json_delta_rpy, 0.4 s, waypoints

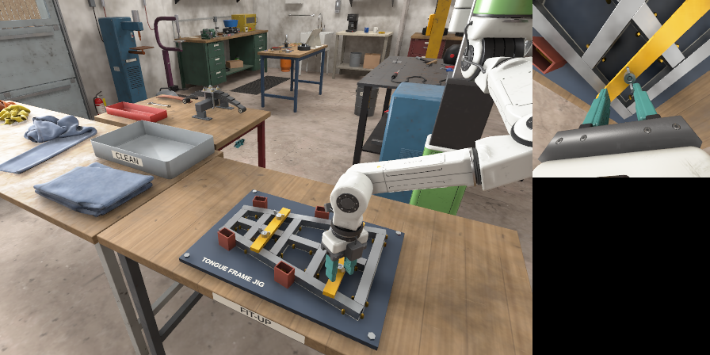R 799 -204 80, 0 0 -100, -81 59 0, 42. Base. Camera 1355 -92 658, -75 -43 -50, -49 87 -1

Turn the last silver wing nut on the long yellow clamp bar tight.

{"arm": {"position": {"x": 9.5, "y": -31.8, "z": -0.4}, "rotation": {"roll": -0.4, "pitch": -0.2, "yaw": 3.3}}, "base": {"forward": 0.0, "left": 0.1, "turn_left": 0.0}}
